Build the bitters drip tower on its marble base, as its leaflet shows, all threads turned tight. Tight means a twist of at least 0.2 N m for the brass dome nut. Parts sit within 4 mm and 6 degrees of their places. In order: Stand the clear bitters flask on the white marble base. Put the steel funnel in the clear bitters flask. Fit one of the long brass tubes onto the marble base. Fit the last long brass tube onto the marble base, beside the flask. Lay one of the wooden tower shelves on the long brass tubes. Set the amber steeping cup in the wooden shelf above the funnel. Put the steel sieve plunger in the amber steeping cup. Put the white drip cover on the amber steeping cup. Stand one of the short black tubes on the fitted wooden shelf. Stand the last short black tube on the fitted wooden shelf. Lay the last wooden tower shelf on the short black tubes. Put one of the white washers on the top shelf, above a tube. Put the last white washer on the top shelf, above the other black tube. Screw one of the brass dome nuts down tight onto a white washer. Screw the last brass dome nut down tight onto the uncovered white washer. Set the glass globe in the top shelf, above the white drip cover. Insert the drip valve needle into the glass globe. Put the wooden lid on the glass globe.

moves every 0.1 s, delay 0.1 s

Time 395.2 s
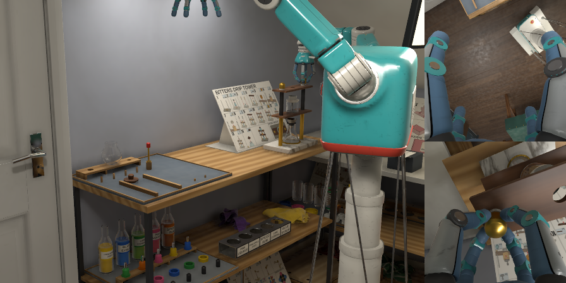C513 R608580888501600499407501537021t500483624i518500624m500518624r482500624e659531837 L490502685499600501537500593126t500573623i573500623m500427623r427500623e544486654

R501499500t500496499i503500499m500503499r496500499
Ri503500499m500503499
Ri503500499m500503499
Rt500499500i503500500m500501500
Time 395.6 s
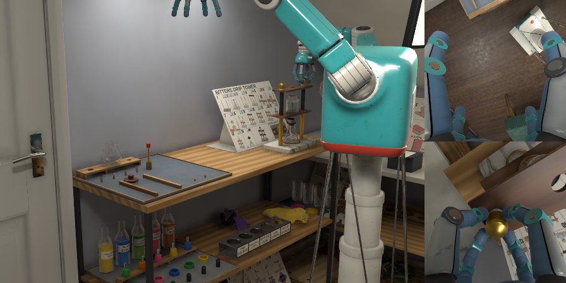C513 R608581888501600499411501545028t500479623i521500623m500522623r479500623e659531837 L490502685499600501537500593126t500573623i573500623m500427623r427500623e544486654

R500499500500486500500t500499500r499500500
R501499500500463500500t500498500i501500500
R501499499500449500500
R501498499500445500500
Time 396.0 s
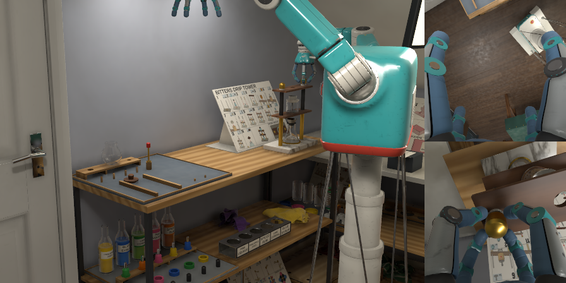C513 R608581888501600499401501511031t500478623i523500623m500522623r478500623e659531837 L490502685499600501537500593126t500573623i573500623m500427623r427500623e544486654

R501498499500444500500
R501499500500444500500m500501500
R501499500500444500500
R501499500500445501500
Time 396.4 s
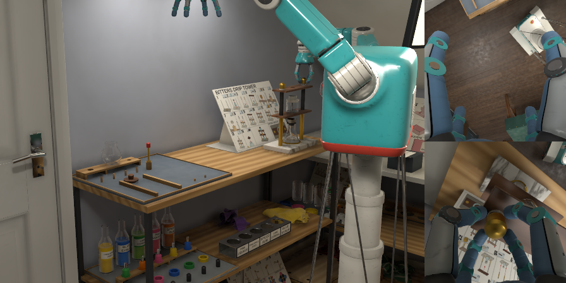C513 R608581888501600500425501434032t500477623i523500623m500522623r478500623e659531837 L490502685499600501537500593126t500573623i573500623m500427623r427500623e544486654

R501498499500445500500
R501498499501444500500
R500499499501444500500e502497499
R501499500500444500500
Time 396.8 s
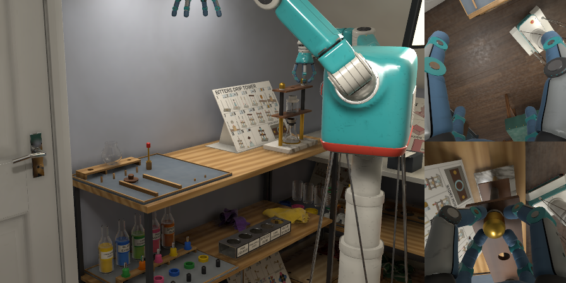C513 R608581888501600501498501400032t500477623i523500623m500523623r478500623e659532837 L490502685499600501537500593126t500573623i573500623m500427623r427500623e544486654

R501498500500444500500
R501499500500445500500
R501499500500445500500
R500499499500444500500
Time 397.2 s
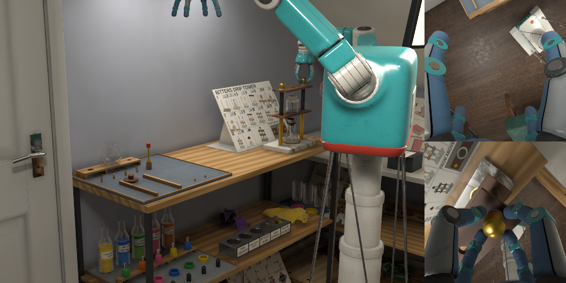C513 R608580888500600501572500431032t500477623i523500623m500523623r478500623e660531837 L490502685499600501537500593126t500573623i573500623m500427623r427500623e545486654

R500499499500444500500
R501499500500444500500
R501499500500444500500
R501498500500444500500
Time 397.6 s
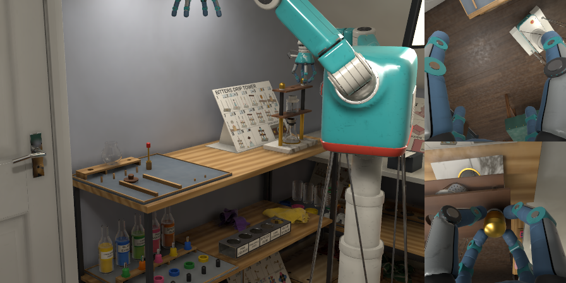C513 R608581888500600501600500508032t500477623i523500623m500523623r478500623e660532837 L490502685499600501537500593126t500573623i573500623m500427623r427500623e545486654

R501498500500444501500
R501499500500445501500
R501499500500445500500
R501499499500444500500e498497500
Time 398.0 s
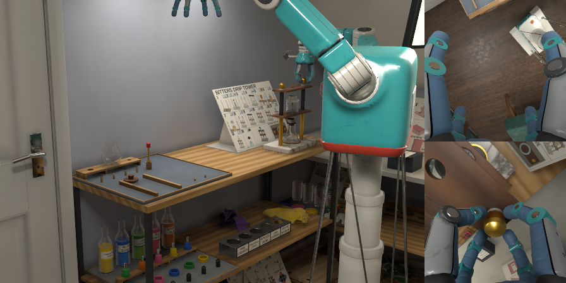C513 R608581888499600500562501579032t500477623i523500623m500523623r478500623e660532837 L490502685499600501537500593126t500573623i573500623m500427623r427500623e545486654

R501498499501444500500
R501498500501444500500i499500500
R501499500500444500500t500504500i495500500m500496500r504500500
R500499500500444500500
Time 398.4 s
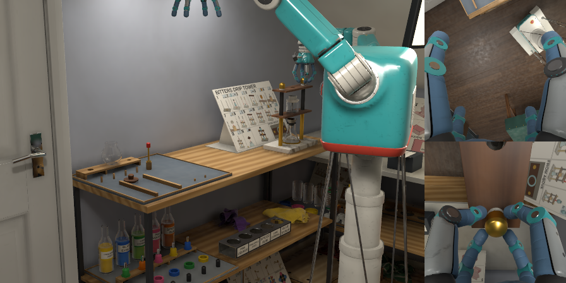C513 R608581888500600500483500599032t500477623i522500623m500523623r478500623e660531837 L490502685499600501537500593126t500573623i573500623m500427623r427500623e544486654

R500499500500459500500i495500500m500496500r504500500
R501499499500482500500t500504500i495500500m500495500r505500500
R502499499500510500500t500504500i500500499m500495500
R502499500500536500500t500499500i498500499m500499500r501500500
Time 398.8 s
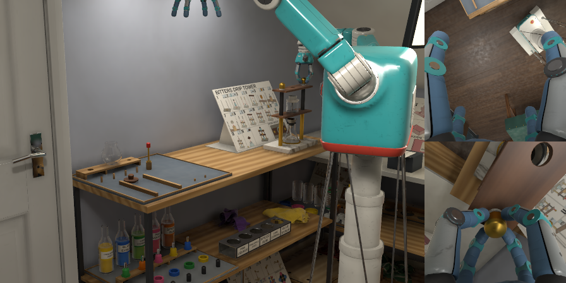C513 R608581888500600499441500581024t500482623i519500624m500519623r482500623e659532837 L490502685499600501537500593126t500573623i573500623m500427623r427500623e544486654

R501499500500551500500t500503498i490500495m500493496r507500496
R501499500500556500500t500508495i483500492m500486492r513500493
R502498499500556500500t500512494i480500490m500482490r517500490
R502498499500556500500m500484492
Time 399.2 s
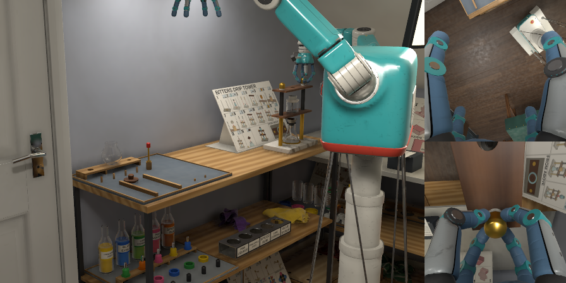C513 R608581888500600500512500599020t500483622i518500623m500517622r484500622e659532837 L490502685499600501537500593126t500573623i573500623m500427623r427500623e544486654

R502498500500556500500r516500492
R502497500500556500500
R502497500500556501500
R502498500500556501500
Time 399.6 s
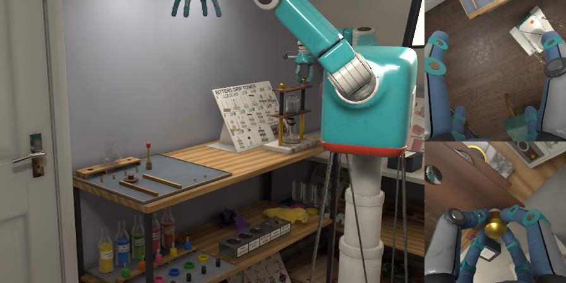C513 R608581888500600500581500558020t500483622i517500623m500516622r484500622e660532837 L490502685499600501537500593126t500573623i573500623m500427623r427500623e544486654

R502497500500556500500
R502497500500556500500
R502498500500556500500
R502498500500556500500
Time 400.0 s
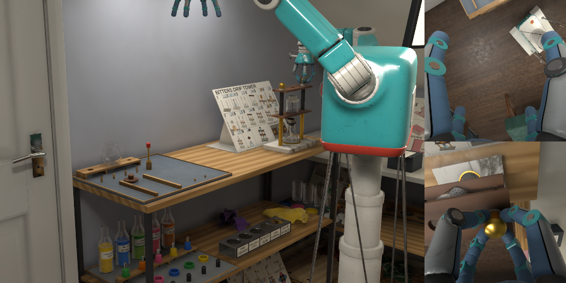C513 R608581888499600501598501479020t500483622i517500623m500516622r484500622e660531837 L490502685499600501537500593126t500573623i573500623m500427623r427500623e544486654

R502497500500556500500
R502497500500556500500
R502498500500557500500e498496500
R502498500500557500500
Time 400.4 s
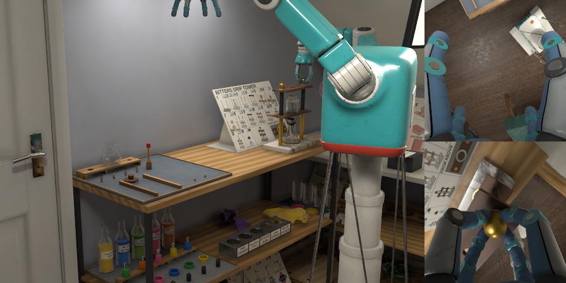C513 R608581888500600501550501413020t500483622i517500623m500516622r484500622e660532837 L490502685499600501537500593126t500573623i573500623m500427623r427500623e544486654

R503497500500556500500
R503498500500556500500
R503498500500556500500 L502498500
R503497500500556500500
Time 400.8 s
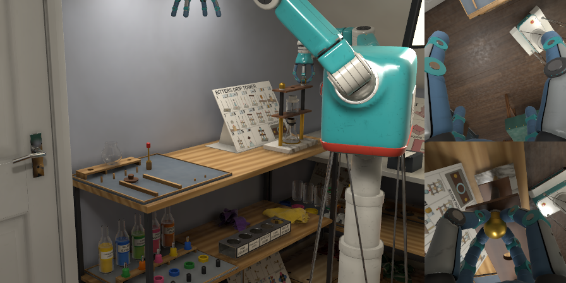C513 R608581888501600501468501405020t500483622i517500623m500517622r483500622e659531837 L490502685499600501537500593126t500573623i573500623m500427623r427500623e545486654

R503497500499556500500
R503498500499556500500
R503498500500556500500
R503498500500556500500t500509496m499485493
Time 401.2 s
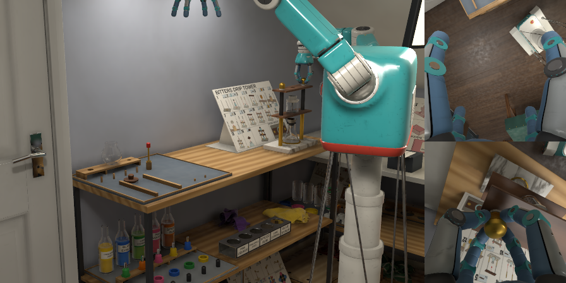C513 R608581888501600499409500460020t500483622i517500623m500517622r484500622e659531837 L490502685499600501537500593126t500573623i573500623m500427623r427500623e544486654

R503498500500556500500t500504498i491500496m499493497r508500496
R502498499500556500500t500499500i500500501m500499500r499500500
R502498499500542500500t500498500i501500500m500501500r498500500
R502498499500519500500t500497500i502500500m500503500r497500500
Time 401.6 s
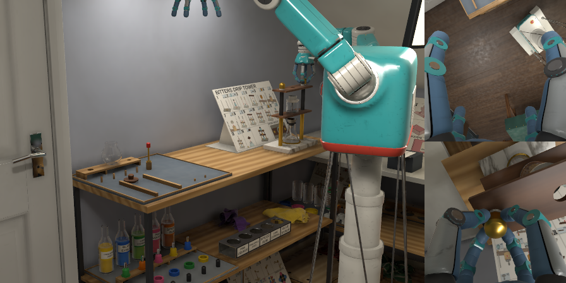C513 R608581888500600499408500538022t500482622i518500623m500518623r482500623e659531837 L490502685499600501537500593126t500573623i573500623m500427623r427500623e544486654

R502498500i502500499
Rt500499500m500501499
hold
R500499499500486500500
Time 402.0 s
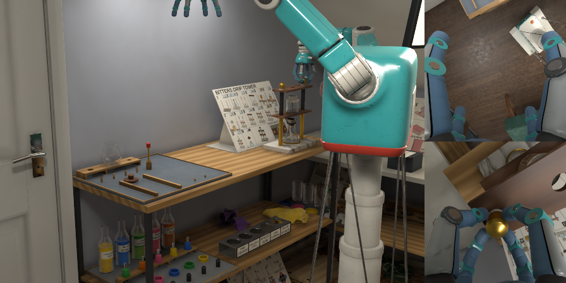C513 R608581888500600499411500546027t500480622i520500623m500521623r480500623e659531837 L490502685499600501537500593126t500573623i573500623m500427623r427500623e544486654

R500499499500463500500
R501499500500448500500i501500500r499500500
R501498500500445500500t500499500i502500500m500501500r498500500
R501498499500444500500
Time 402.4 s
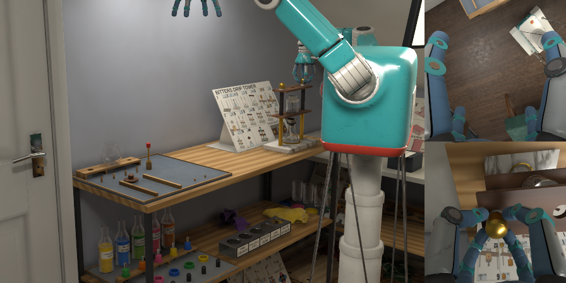C513 R608581888500600499400500492028t500480622i521500623m500521623r480500623e659531837 L490502685499600501537500593126t500573623i573500623m500427623r427500623e544486654

R501499499500444500500
R501499500501444500500t500499500
R500499500501444500500t500499501m500501501e501497499
R500498500500444500500t500499501
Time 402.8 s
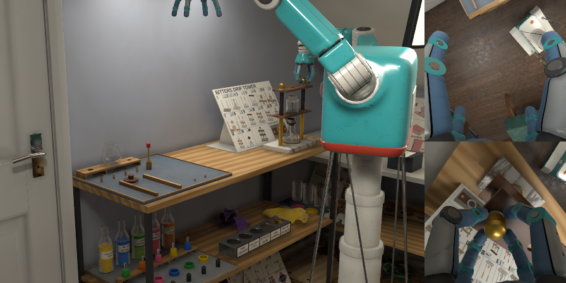C513 R608581888501600500439501421029t500479622i522500623m500522622r478500623e659531837 L490502685499600501537500593126t500573623i573500623m500427623r427500623e544486654

R501498499500444500500t500499501
R501499499500444500500r499500500
R501499500500444500500
R501499500500444500500
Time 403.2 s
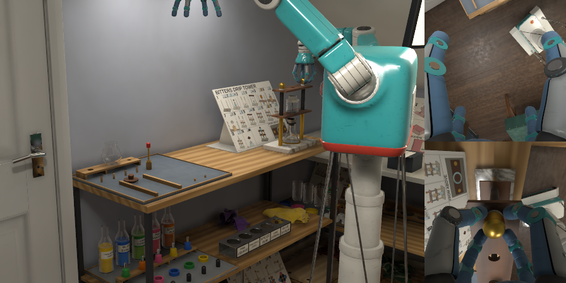C513 R608581888501600500518500402031t500478623i522500623m500523623r478500623e660531837 L490502685499600501537500593126t500573623i573500623m500427623r427500623e545486654

R501499500500444500500
R501498499501444500500
R501498499501445501500
R501499500500445500500
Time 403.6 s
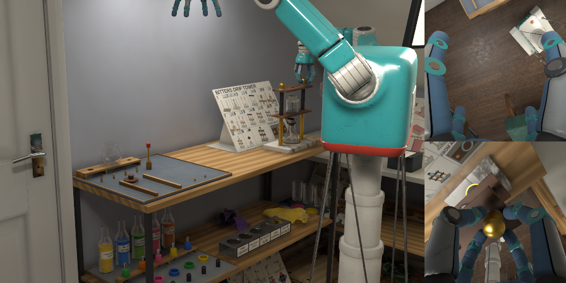C513 R608581888500600501585501448031t500478623i522500623m500523623r477500623e660531837 L490502685499600501537500593126t500573623i573500623m500427623r427500623e545486654

R501499500500444500500
R500499500500444500500
R501498499500444500500
R501499499500444500500
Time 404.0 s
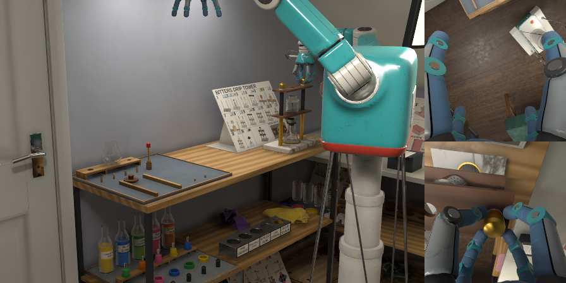C513 R608581888499600500596500528031t500478623i522500623m500523623r477500623e660532837 L490502685499600501537500593126t500573623i573500623m500427623r427500623e545486654

R501499500500444500500
R501499500500444500500
R500498500500444500500e499498499
R500498500500444500500
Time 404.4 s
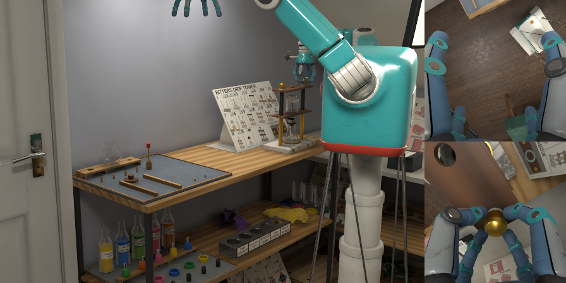C513 R608581888499600499543501590031t500478623i522500623m500523623r477500623e660532837 L490502685499600501537500593126t500573623i573500623m500427623r427500623e545486654

R501498500500444500500t500501500m500499500
R501500499500444500500t500505500i496500501m500494500r504500501
R501499499500445500500
R501499500500459500500t500505500i496500500m500494500r505500500
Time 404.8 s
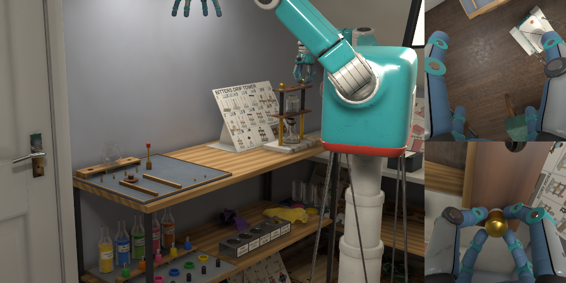C513 R608581888500600499462501593026t500480623i521500623m500520624r478500623e659532837 L490502685499600501537500593126t500573623i573500623m500427623r427500623e544486654

R501498500500481501500t500505500i494500500m500499500r506500500
R501498499500510500500t500501499i498500499r506500499
R501499500500537500500t500500499r506500500
R501499500500551500500t500504498i493500497m500492497r505500498
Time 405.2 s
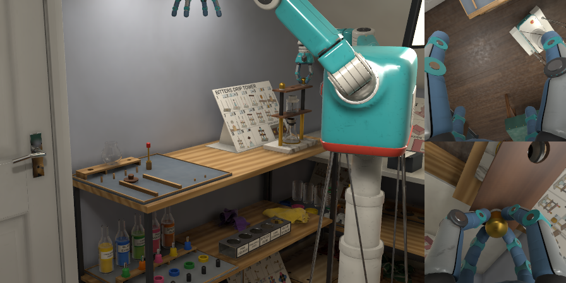C513 R608581888500600499453501588023t500483623i519500624m500520624r483500624e659532837 L490502685499600501537500593126t500573623i573500623m500427623r427500623e544486654

R501499500500555500500t500509497i487500495m500486494r510500495
R501499500500556500500t500512496i483500493m500484493r513500493
R501499500500556500500
R501499500500556500500
